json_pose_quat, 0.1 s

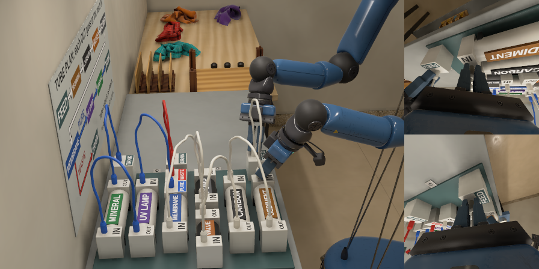R 588 43 94, 22 45 -87, -90 44 0, 13. L 602 174 97, 38 -34 -86, 67 75 0, 13. Base. Camera 970 1288 848, -16 -86 -48, -98 20 -3
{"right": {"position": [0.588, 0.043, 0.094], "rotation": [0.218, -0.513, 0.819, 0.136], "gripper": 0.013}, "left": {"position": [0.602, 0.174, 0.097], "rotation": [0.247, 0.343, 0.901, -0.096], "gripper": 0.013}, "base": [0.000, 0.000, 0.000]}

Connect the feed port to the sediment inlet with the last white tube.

{"right": {"position": [0.587, 0.042, 0.080], "rotation": [0.211, -0.443, 0.863, 0.119], "gripper": 0.000}, "left": {"position": [0.604, 0.177, 0.080], "rotation": [0.219, 0.414, 0.877, -0.109], "gripper": 0.000}}
